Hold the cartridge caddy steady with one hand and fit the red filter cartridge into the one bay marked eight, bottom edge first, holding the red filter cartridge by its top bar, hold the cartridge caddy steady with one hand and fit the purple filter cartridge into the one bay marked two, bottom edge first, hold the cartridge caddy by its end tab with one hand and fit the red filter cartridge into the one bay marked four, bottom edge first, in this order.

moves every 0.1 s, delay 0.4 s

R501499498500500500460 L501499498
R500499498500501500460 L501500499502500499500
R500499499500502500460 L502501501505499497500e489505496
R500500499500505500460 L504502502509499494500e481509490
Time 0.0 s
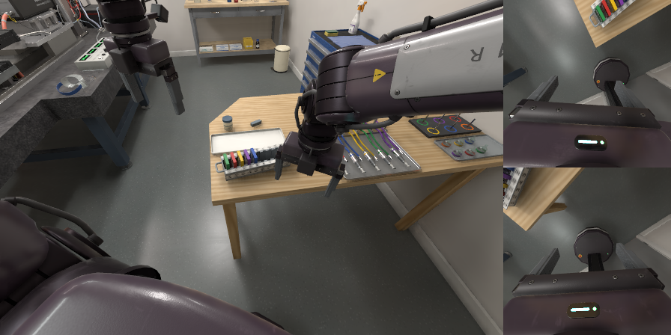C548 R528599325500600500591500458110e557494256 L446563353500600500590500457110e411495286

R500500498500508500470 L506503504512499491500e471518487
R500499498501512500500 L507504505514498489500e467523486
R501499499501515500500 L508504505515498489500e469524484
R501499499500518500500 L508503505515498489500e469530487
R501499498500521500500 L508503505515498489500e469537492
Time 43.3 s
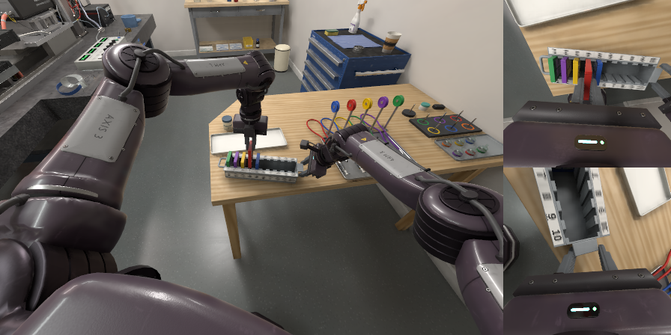C548 R547651383469587538524468592042e570567282 L497629388500600499599500488010e451540332

hold
hold
L500505498
L500513498
L500519497e509509501
L500520497
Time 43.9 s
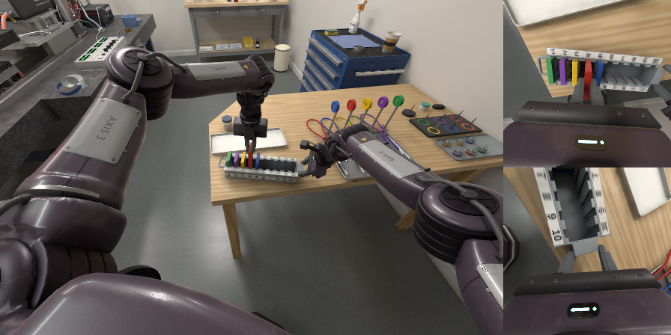C548 R547651383470587538524468592042e570567282 L497630388500600499599500488010e451541332

L500517498
L500514498
L500510498
L500507498
hold
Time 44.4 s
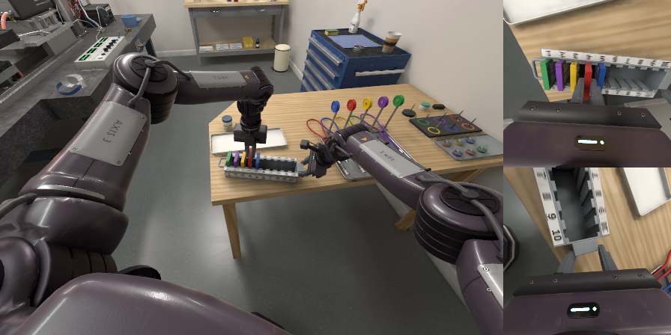C548 R547651383469587538524468592042e570567282 L497639388500600499599500488010e452545333

L500501498
hold
hold
L500501498500500500510
L500501498500500500508
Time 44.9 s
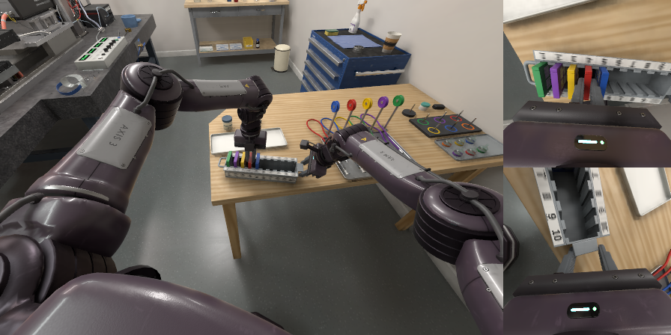C548 R547651383470587538524468592042e570567283 L497643388500600499599500488010e452547334

hold
hold
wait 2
R500498496500500501521 L500493497
L500486497
R500498496500500500500 L500476497
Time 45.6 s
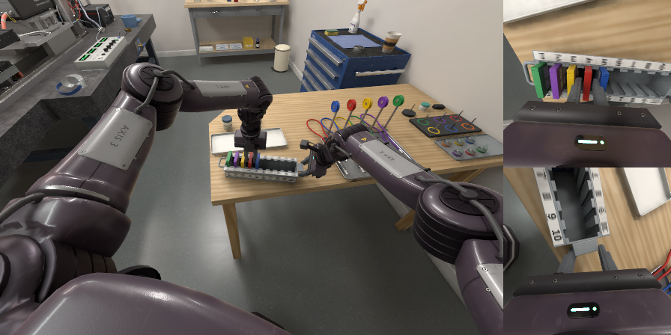C548 R547651383470587538524468592042e570567282 L497644388500600499599500488018e453547333

L499467497
R501499495 L500462498
L500463498
R502496494 L500469498
R504489492 L500479498e509491498
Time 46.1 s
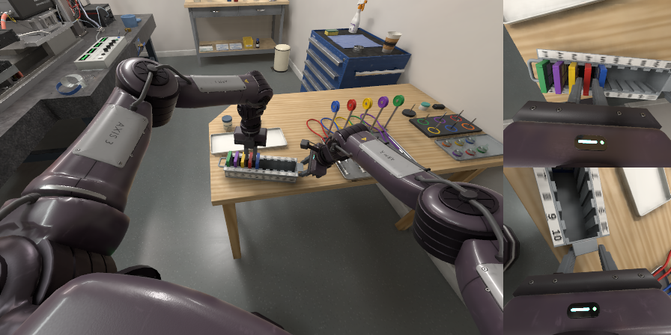C548 R547651383469587538524468592057e569567282 L497636388500600499599500488018e451542333

R506479490 L500488498e509493498
R508470487 Le507498499
R508463487
R508460487e519475493 L500499497
R506465489
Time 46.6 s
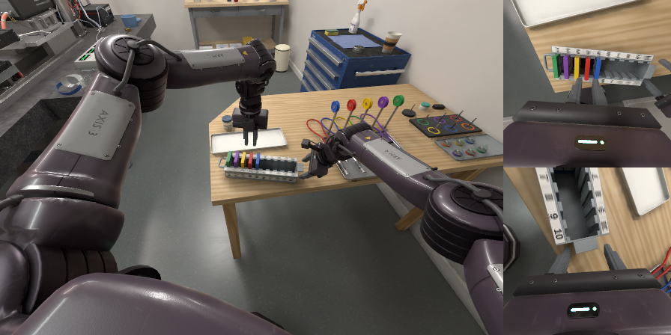C548 R549648382469587538524468592063e576563281 L497621388500600499599500488018e451535331

R504475492
R502487495
R501494498
hold
hold
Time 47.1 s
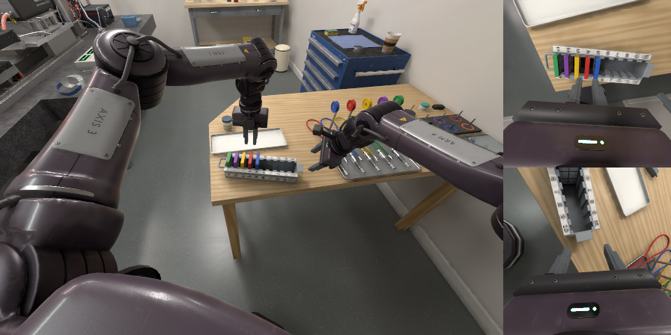C548 R552629377469587538524468592063e588552276 L497620388500600499599500488018e451535331

hold
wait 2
R500500499
hold
hold
R501499498
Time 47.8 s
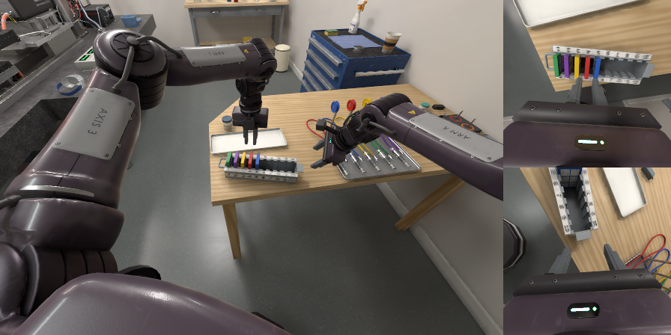C548 R553627376469587538524468592063e588551276 L497620388500600499599500488018e451535331

hold
hold
hold
hold
hold
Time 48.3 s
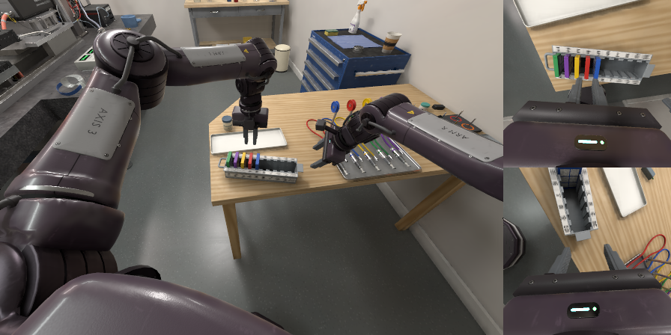C548 R553627376469587538524468592063e588551276 L497620388500600499599500488018e451535331

hold
hold
hold
hold
hold
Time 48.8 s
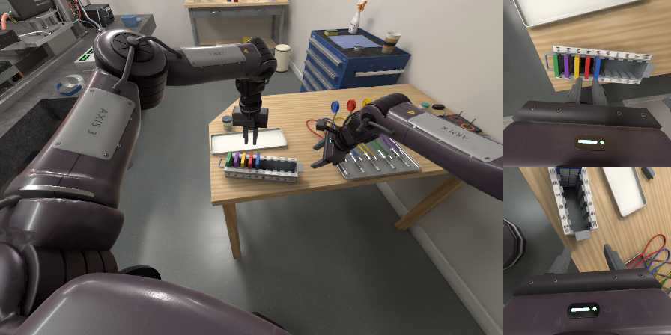C548 R553627376469587538524468592063e588551276 L497620388500600499599500488018e451535331

done
